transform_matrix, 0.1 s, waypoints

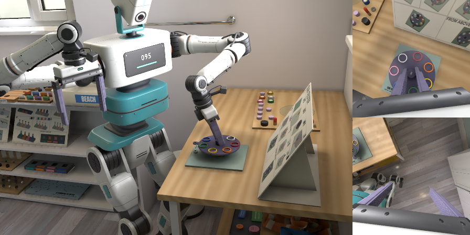R 262 -359 305, 0 0 -100, 0 -100 0, 128. L 419 108 72, 17 28 -95, 85 -52 0, 26. Base. Camera 1287 -889 748, -68 61 -40, 69 72 -7
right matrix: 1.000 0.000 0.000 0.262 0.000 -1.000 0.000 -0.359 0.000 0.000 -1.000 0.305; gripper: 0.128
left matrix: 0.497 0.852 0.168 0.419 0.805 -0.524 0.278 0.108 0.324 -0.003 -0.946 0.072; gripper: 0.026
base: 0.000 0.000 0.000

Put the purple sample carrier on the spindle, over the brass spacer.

left matrix: 0.496 0.852 0.166 0.419 0.805 -0.524 0.279 0.108 0.325 -0.004 -0.946 0.070; gripper: 0.016
